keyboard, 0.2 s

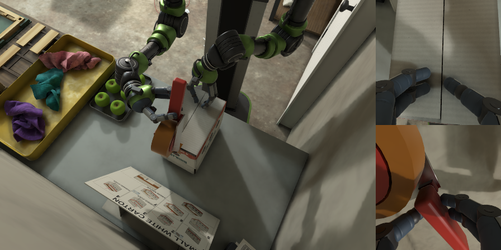R -39 635 356, 87 -22 -44, 45 -2 89, 18, tips 0 -20 146, 12 10 144, -12 19 146. L 38 813 489, -11 89 -43, -85 14 51, 17, tips 0 16 144, 12 -19 146, -12 -18 145. Base. Camera 1062, -1 90 44, 100 1 0

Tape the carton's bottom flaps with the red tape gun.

R> d10 f2 w18 k6 j3 x15 L> z6
